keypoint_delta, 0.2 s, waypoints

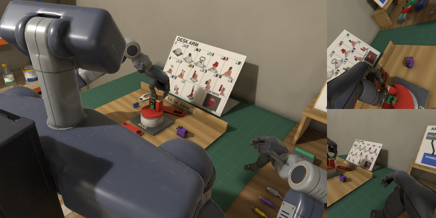R 280 507 536, -35 80 49, 44 -32 84, 68, tips 15 5 124, 24 89 125, 6 88 125, -10 40 66, -22 39 59. L -2 514 886, -1 100 0, -97 -1 -22, 5, tips 16 -34 124, 15 -64 125, 7 -44 66, -10 -41 59, -22 -41 53. Base. Camera 657, 2 55 84, 100 -3 0

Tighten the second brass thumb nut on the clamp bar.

R500500499497502497501499505t500500500i500500500m500500500r500500500l500500499 L500500499498499492502499506t500500500i500498500m500500501r500500501l500500501 B500500500
